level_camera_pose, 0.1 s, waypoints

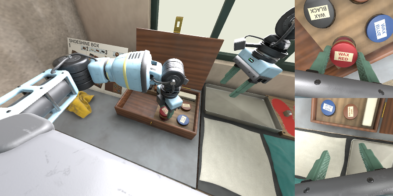R 301 284 290, -24 97 -1, -2 1 100, 61. L 84 422 279, 2 100 0, 42 -1 -91, 52. Base. Head 20 50. Camera 506, 0 77 64, 100 0 0
R575571323476597499498501600061 L521606320502600500542499409052 B500500500 E500500

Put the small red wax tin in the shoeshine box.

R575571323476597499497500600061 L521610320502600500542499409042 E503500
